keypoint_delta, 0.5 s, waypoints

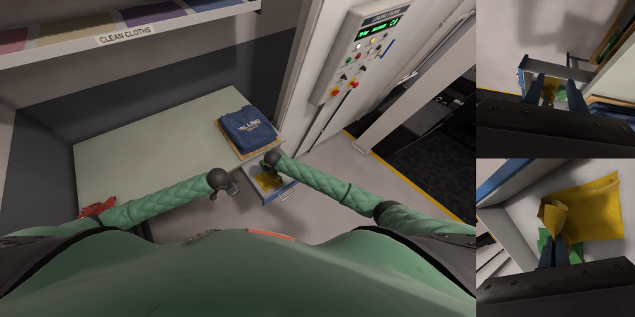R 231 887 454, 27 95 15, -88 31 -36, 4. L -14 768 301, 32 93 20, -53 0 85, 40. Base. Head 0 58. Camera 1665, 0 85 52, 100 0 0

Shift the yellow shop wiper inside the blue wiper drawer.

R444526478530481511541485516 L500500500 B500500500 E500499
